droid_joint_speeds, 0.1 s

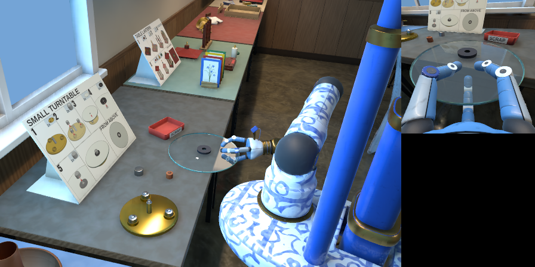R joints 92 74 19 97 57 74 -42, 378 -284 8, 84 53 -10, 42 -76 -50, 28, tips 0 -22 147, 19 11 147, -19 11 147. Torso joints 508. Base. Camera -69 815 770, 39 -77 -51, -87 -48 6

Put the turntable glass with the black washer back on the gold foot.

[0.00, 0.00, 0.00, 0.00, 0.00, 0.00, 0.00, 0.81, 0.000, 0.017, -0.005, -0.016, -0.011, -0.001, 0.016, -0.011, -0.001, 0.000, 0.000, 0.000, 0.00]
